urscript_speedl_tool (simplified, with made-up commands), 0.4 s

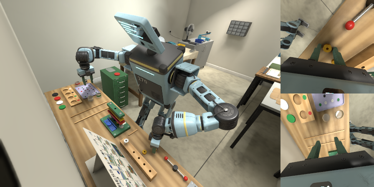R -378 540 886, 0 100 1, 76 -1 65, 46. L 127 742 472, 0 100 -1, -33 -1 -94, 39. Base. Camera 761, 3 58 82, 100 -5 0

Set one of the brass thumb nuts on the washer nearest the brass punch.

right: speedl(in_tool([0.000, 0.000, 0.000, 0.00, 0.00, 0.00]), a=5)
right: rq_move(149)
left: speedl(in_tool([0.000, 0.000, 0.010, 0.00, 0.00, 0.00]), a=5)
left: rq_move(165)
set_base([0.000, 0.000, 0.000])
